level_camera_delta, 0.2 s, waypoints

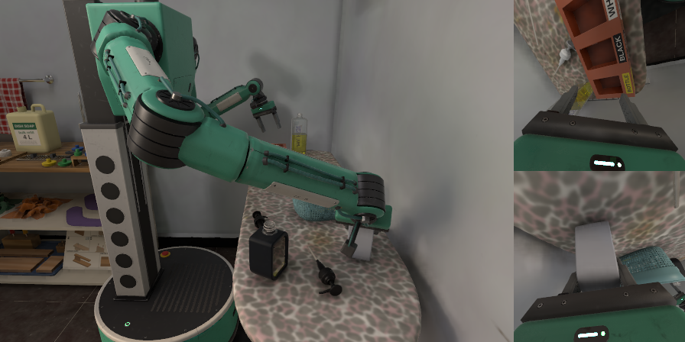R 254 391 648, 27 71 65, -92 0 38, 56. L 65 315 1443, 37 93 1, -80 31 52, 81. Base. Camera 1170, 0 35 94, 100 1 0

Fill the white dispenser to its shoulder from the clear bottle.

R500500500500501500495 L506495506488473488500 B500500500
